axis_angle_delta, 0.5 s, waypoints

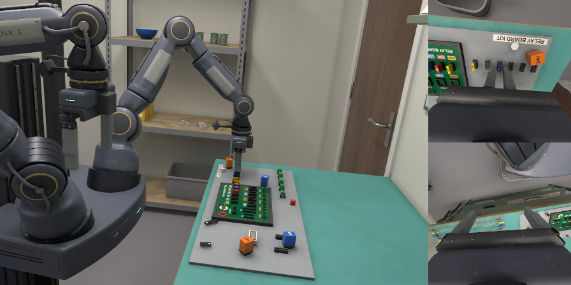R 219 -260 282, 0 0 -100, 0 100 0, 110. L 407 388 45, 0 0 -100, -10 100 0, 15. Base. Camera 571 -862 526, -19 93 -30, 97 22 7

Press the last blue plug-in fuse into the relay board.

right position: 0.0 0.0 0.0; rotation: -0.29 -0.96 0.00 0.1
left position: 0.0 0.0 -1.3; rotation: -0.01 0.11 0.99 0.5
base: 0.0 0.0 0.0
